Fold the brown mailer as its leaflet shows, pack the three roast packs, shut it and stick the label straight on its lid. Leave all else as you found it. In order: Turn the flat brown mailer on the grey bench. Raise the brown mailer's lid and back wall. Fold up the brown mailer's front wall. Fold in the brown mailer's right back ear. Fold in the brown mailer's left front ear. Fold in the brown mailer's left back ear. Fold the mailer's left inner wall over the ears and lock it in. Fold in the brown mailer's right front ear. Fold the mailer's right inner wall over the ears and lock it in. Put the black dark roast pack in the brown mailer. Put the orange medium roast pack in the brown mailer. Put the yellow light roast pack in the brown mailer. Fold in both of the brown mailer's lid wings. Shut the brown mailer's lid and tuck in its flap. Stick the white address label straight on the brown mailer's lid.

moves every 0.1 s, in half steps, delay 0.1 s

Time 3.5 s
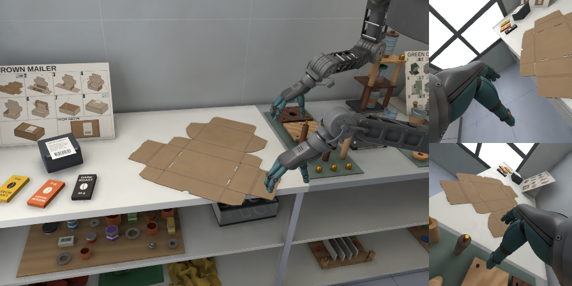C534 R576662541501600500402501480096t515488623i521606624m504606625r487607622e667614607 L555658437500600500598500521096t515512623i521394624m504394625r487393622e669613433

hold
R500496500 L500496500
R500488500e500488500 L500488500e500488500
R500476500e500474500 L500474500e500474500
R500462500e500460500 L500462500e500460500
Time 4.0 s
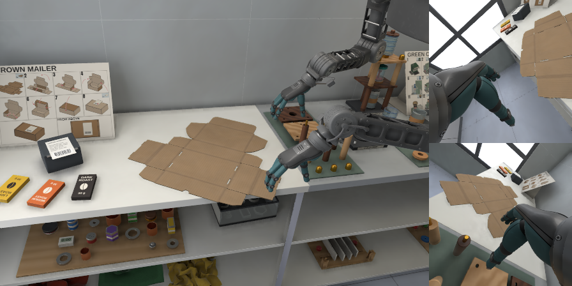C534 R576660541501600500402501480096t515488623i521606624m504606625r487607622e667613607 L555656437500600500598500521096t515512623i521394624m504394625r487393622e669613433

R500452500e500456500 L500452500e500456500
R500444500e500454500 L500446500e500454498
R500448500e500456500 L500446500e500454498
R500452500e500456500 L500452500e500456500
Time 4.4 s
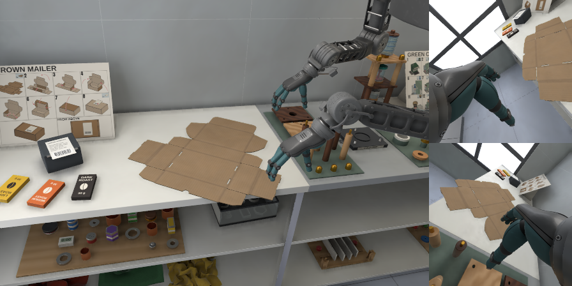C534 R576650541501600500402501480096t515488623i521606624m504606625r487607622e667604607 L555646437500600500598500521096t515512623i521394624m504394625r487393622e669604432

R500456500e500456500 L500456500e500456500
R500458500e500456500 L500460500e500456500
R500458500e500456500 L500458500e500456500
R500456500e500456500 L500456500e500456500
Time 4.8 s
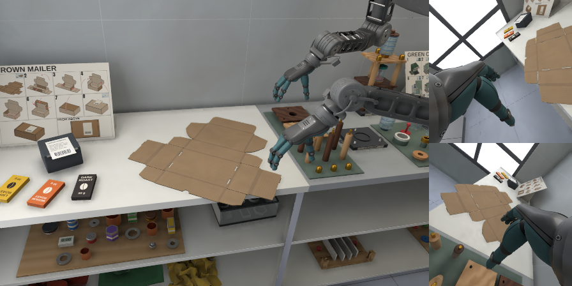C534 R576641541501600500402501480096t515488623i521606624m504606625r487607622e667595607 L555637437500600500598500521096t515512623i521394624m504394625r487393622e669595432

R500456500e500456500 L500456500e500456500
R500458500e500456500 L500456500e500456500
R500458500e500456500 L500458500e500456500
R500458500e500456500 L500458500e500456500
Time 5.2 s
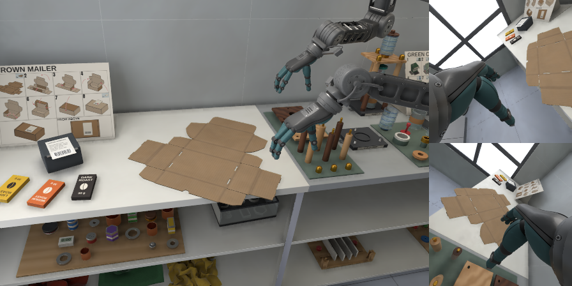C534 R576632541501600500402501480096t515488623i521606624m504606625r487607622e667587607 L555628437500600500598500521096t515512623i521394624m504394625r487393622e669586432

R500456500e500456500 L500458500e500456500
R500456500e500456500 L500456500e500456500
R500458500e500456500 L500458500e500456502
R500468500e500456500 L500466500e500456502
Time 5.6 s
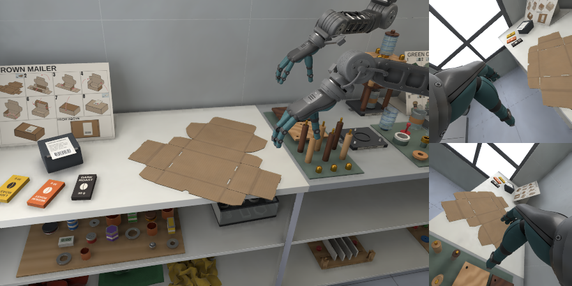C534 R576623541501600500402501480096t515488623i521606624m504606625r487607622e667578607 L555620437500600500598500521096t515512623i521394624m504394625r487393622e669577432

R500480500e500468500 L500480500e500468502
hold
hold
hold
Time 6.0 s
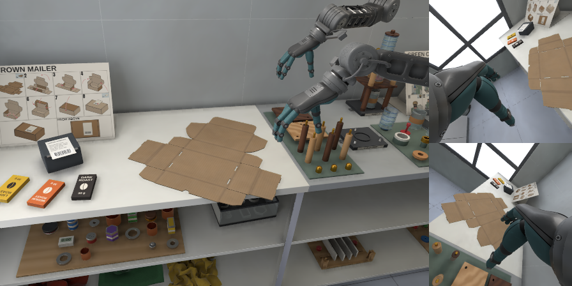C534 R576620541501600500402501480096t515488623i521606624m504606625r487607622e667571607 L555616437500600500598500521096t515512623i521394624m504394625r487393622e669571433

hold
hold
R509492492501500492500t500508501i500493501m500492500r500492500 L516498513498510502500t500492501i500507501m500508500r500508500
R516484485503500483500t500512501i500488501m500488500r500488500 L537500528496520503500t500489501i500512501m500512500r500512500
R525476478506500475500t500514501i500486501m500488500r500488500 L560504543494530503500t500486501i500514501m500512500r500512500
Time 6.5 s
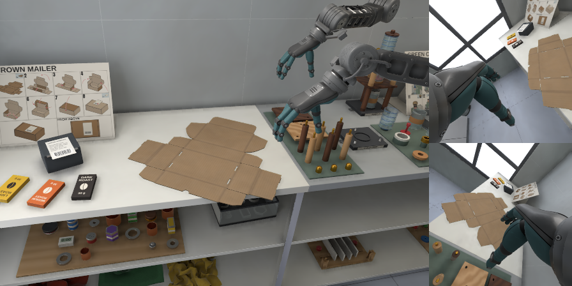C534 R577620540502600501402502480096t515490624i521603625m504604625r487604622e667571606 L555616438499600500598501518096t515510624i521397625m504396625r487395622e670571432

R526472475506500473500t500512500i500489500m500488500r500488500 L569504551493536505500t500488500i500511500m500512500r500512500
R526474475506500473500t500512500i500489500m500488500r500488500e471512470 L574502556493538507500t500498500i500500499m500501500r500506500
R521480482505500479500t500512500i500490500m500488500r500488500e469508483 L576502556493540507500t500491500i500504500m500503500r500507500
R511488492502500488500t500512500i500489500m500488500r500488500e479504493 L574502556493540505500t500495500i500505500m500505500
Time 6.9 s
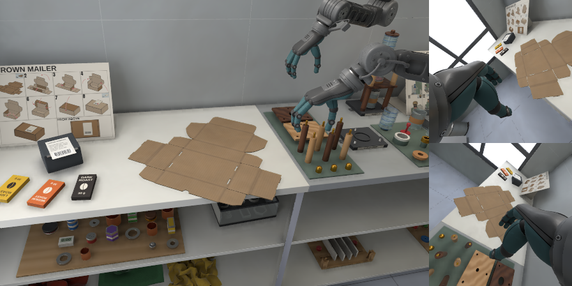C534 R583615536520598504404520480065t515507624i521586626m504587625r488587622e662574600 L569616447495600495600505495070t515495624i521411625m504410625r488411622e684568427

Rt500510500i500489500m500489500r500489500 L574504556493540505500t500496500m500505500
Rt500505499i500496499m500498499r500495500 L574504556493540505500i500501500m500501500
Rt500501500i500496500m500496500r500497500 L574504556493540505500t500489500i500505500m500502500
Rt500502500i500496500m500498500 L576502556493538505500t500501500i500501500m500501500
